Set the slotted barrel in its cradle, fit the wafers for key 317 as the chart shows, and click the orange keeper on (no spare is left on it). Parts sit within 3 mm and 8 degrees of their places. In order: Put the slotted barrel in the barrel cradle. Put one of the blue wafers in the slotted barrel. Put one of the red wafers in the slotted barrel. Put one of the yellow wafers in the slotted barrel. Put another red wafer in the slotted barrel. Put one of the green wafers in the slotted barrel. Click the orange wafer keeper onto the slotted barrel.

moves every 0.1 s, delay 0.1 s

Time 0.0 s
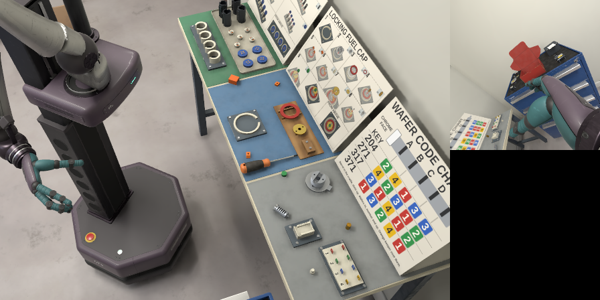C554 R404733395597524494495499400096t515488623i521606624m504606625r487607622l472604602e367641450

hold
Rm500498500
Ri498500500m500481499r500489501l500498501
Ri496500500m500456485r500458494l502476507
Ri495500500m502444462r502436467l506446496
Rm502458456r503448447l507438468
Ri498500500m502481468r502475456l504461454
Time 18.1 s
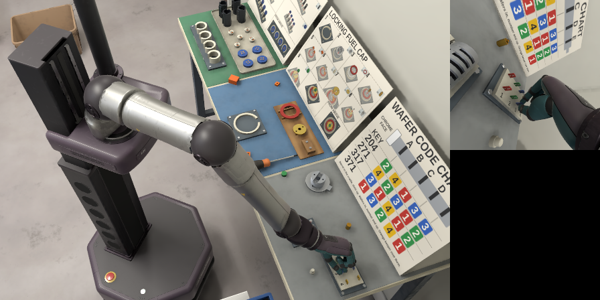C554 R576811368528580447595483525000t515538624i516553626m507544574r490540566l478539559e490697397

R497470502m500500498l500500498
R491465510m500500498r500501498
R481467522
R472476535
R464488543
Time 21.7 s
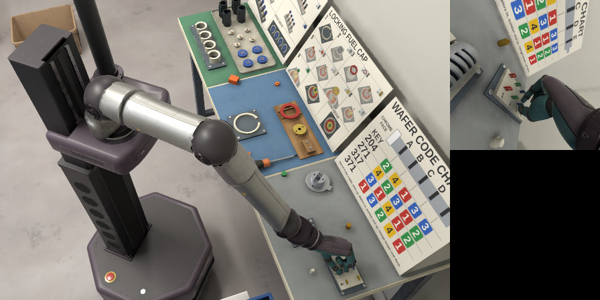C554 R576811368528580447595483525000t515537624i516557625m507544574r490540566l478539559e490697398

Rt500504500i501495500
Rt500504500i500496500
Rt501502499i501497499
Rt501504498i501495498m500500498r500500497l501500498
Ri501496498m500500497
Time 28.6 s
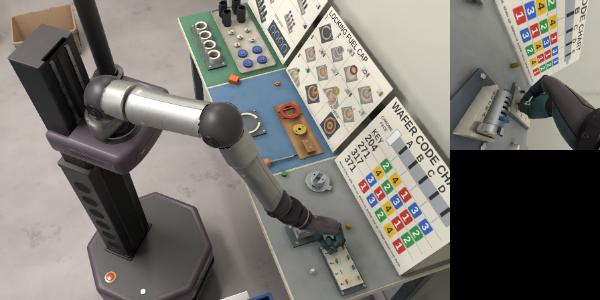C554 R571811384528580447595483525000t515540625i516554626m506544574r491540566l478539559e494692405

Rm500500497r500500497l501500498
Rt501508497i501495498l501500497
Rt501507498m500500497r500500497
Rm500500497r499500497l500500498
R499496500m500500497l500501498
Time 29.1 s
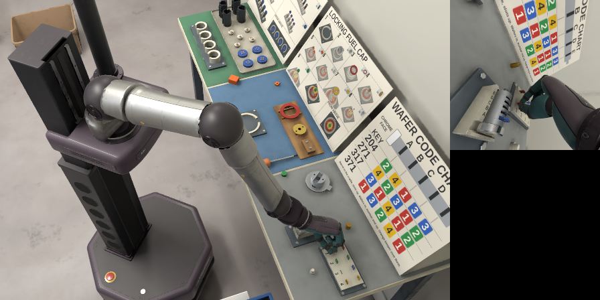C554 R571811384528580447595483525000t515541624i517553625m506544571r491540563l479539556e494692405

R499492500
R499484500m500500498r500501499
R499477500
R495470503
R488464509
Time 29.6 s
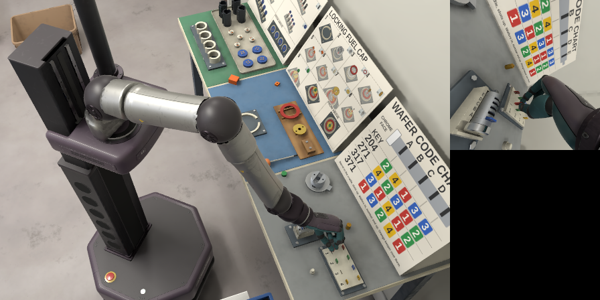C554 R571806384528580447595483525000t515541625i517554626m506544567r490541560l479540554e493688406

R477468519
R466480528
R459492534
R458499534500501501500
R465503527
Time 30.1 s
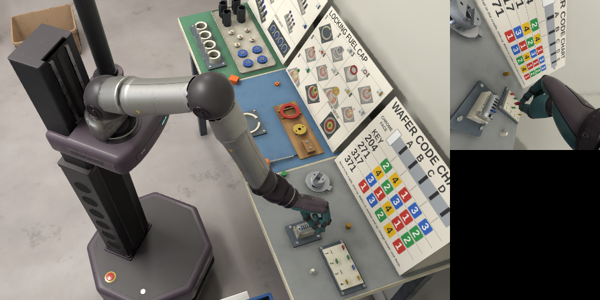C554 R559796394528580447595483525000t515541624i517554626m506544567r490541560l479540554e490675411

R477509518e503503502
R488512509e504509497
Re503508497
hold
hold
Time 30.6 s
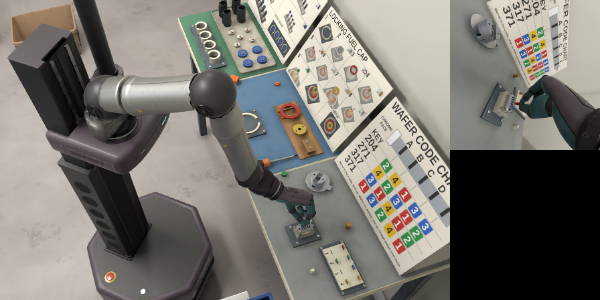C554 R552800400527580447596484524000t515541624i517554626m506544567r490541560l479540554e491675413

hold
R498500499501501498500
R498501499501501496500
R497502499501501495500
R497502499501501495500
R497503499
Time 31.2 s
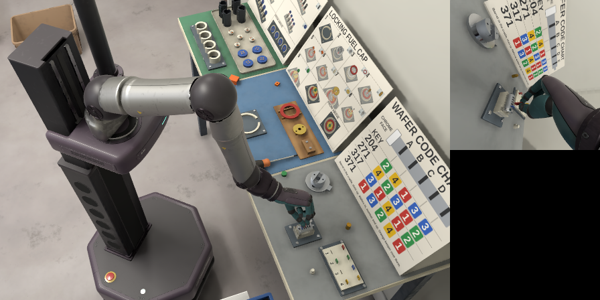C554 R551800400530580447595480523000t515541624i517554626m506544567r490541560l479540554e491677412

R498504499500501498500
R499505500
R499506500
hold
hold
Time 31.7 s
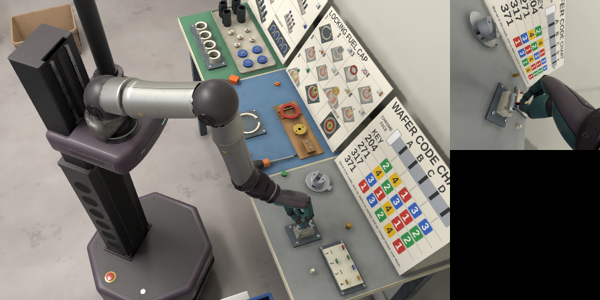C554 R551802400531579447595477522000t515541624i517554626m506544567r490541560l479540554e492680410

hold
Rt501504499i500496499
Rt501502500i500499500
Rt500499500i500501500
Rt500497500i500503500
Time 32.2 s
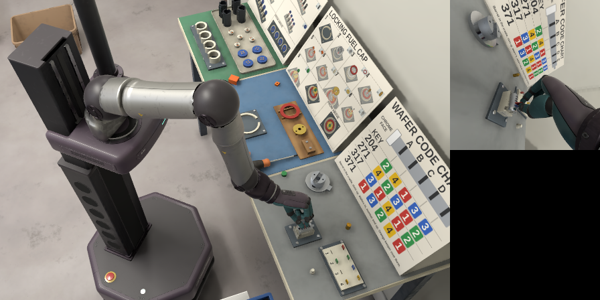C554 R551803400531579447595477522000t515541625i517554626m506544567r490541560l479540554e492680410

Rt500495500i500505500
Rt500492499i499507499m500500502r500500502l500500502
Rt500494500i499505500m500499504
Rm500498504l500500503
R500498499m500499503r500500502
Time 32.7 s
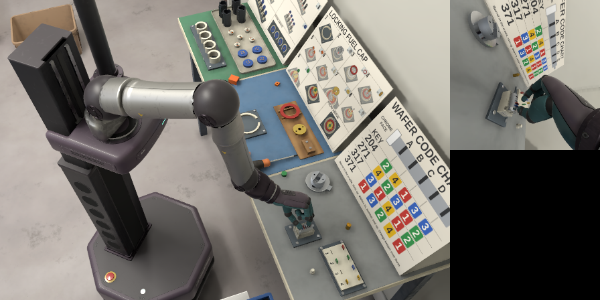C554 R551803400531579447595477522003t515534624i516560625m506543569r490541562l478540556e492680410

R502492496m500500502r500500502l500500502
R506486490m500501502r500500502
R515488476500500501500r500500502
R525494463499499502500m500501502l500499501
R532500453
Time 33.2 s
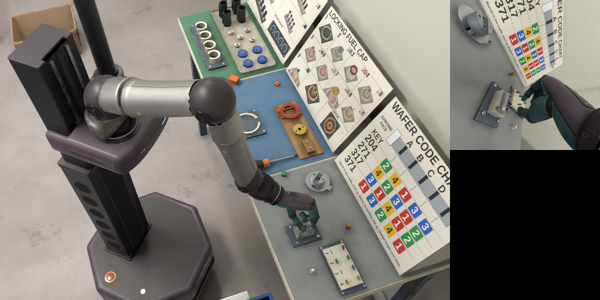C554 R555799395531579447595478522005t515532625i516562626m506543573r490541565l478540558e491678410

R534502449499499502500r500500501
R534503448500499502500l501500501
R534502448500499502500
R534503449500499502500
R533505452499499501500
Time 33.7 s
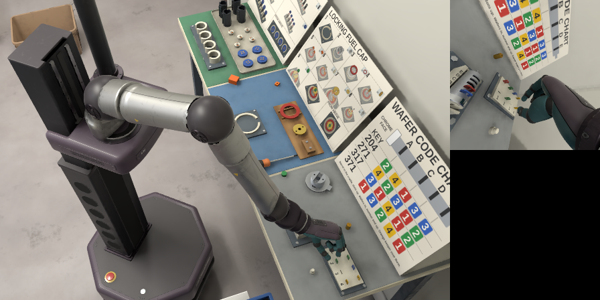C554 R570801373529580447595482524005t515532625i516561626m506544574r490541566l479539560e489684402

R524514463499499501500
R514524478
R505526491
R501522498
R499513500
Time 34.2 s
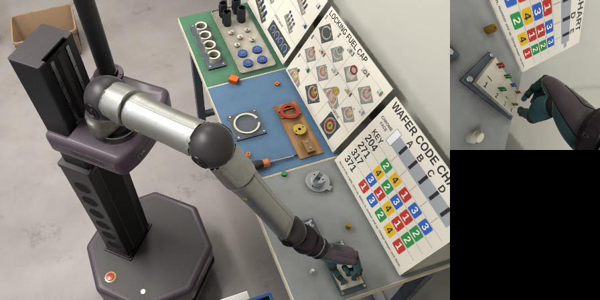C554 R578809361528580447595484525005t515532625i516561626m506544574r490541566l479539560e489697396

hold
hold
Rt500506500i500494500
hold
Rt500506500i500494500
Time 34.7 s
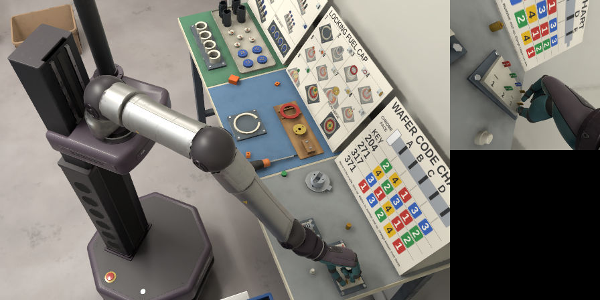C554 R578811361528580447595483525002t515535625i516559626m506544574r490541566l479539560e489701395

Rt500506499i501493499
hold
Rt500506498i501494498m500500499r500500499l500500499
Rt501506498i501495498m500500497r500500497l500500497
Ri501495498
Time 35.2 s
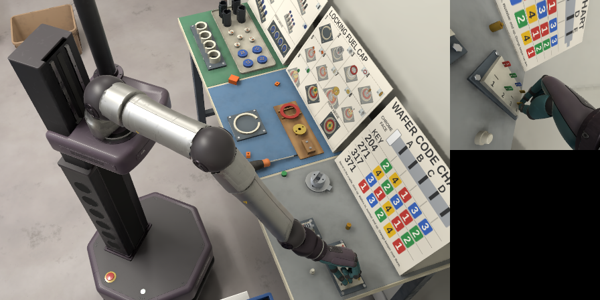C554 R578811361528580447595483525000t515540624i516553626m506544574r490541566l479539559e489701395

Rm500500497r500500497
Rm500500497r500500497l500500498
R500498500m500500497l500500498
R499493500e498498497
R499486500m500500498r500501498l500501498
R499475500
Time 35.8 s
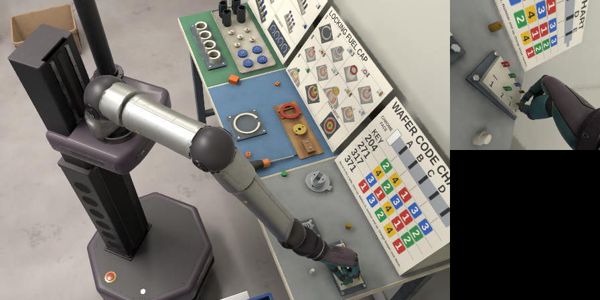C554 R578811361528580447595483525000t515540624i517553625m506544569r490540561l479540555e489700395

R497466504
R490464517
R479470533
R470481547
R465491553
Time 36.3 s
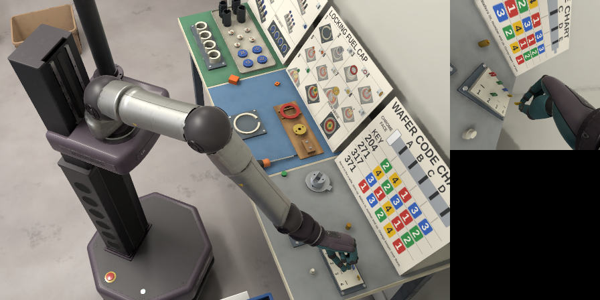C554 R576799366529580447595483525000t515540624i517553625m506544567r490541560l478541554e488687398

R462497556
R462500557e506480529
R463500556e506483527
R465501552e506488525
R474506539e508498519
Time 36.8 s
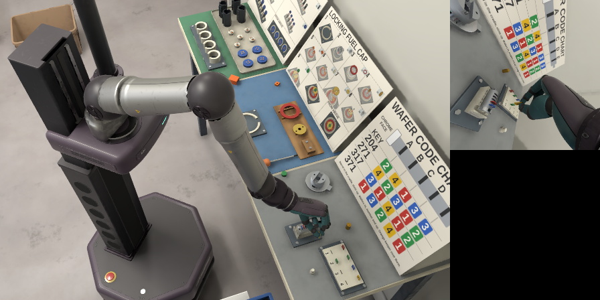C554 R559796392529580447595483525000t515540624i517553625m506544567r490541560l478541554e490675411

R483512524e508506510
R492511511
hold
hold
hold
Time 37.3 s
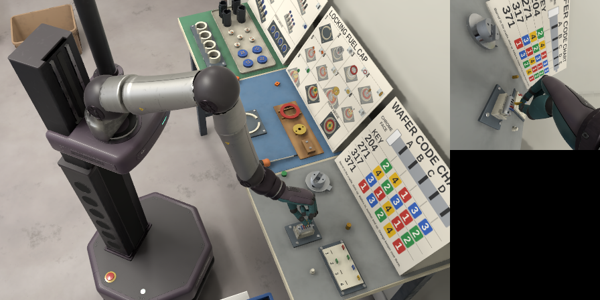C554 R553800401528580446595483525000t515540624i517553625m506544567r490541560l478541554e492676416

hold
R498501499500500499500
R497502498501500497500
R496504498
R497505499
R499505499
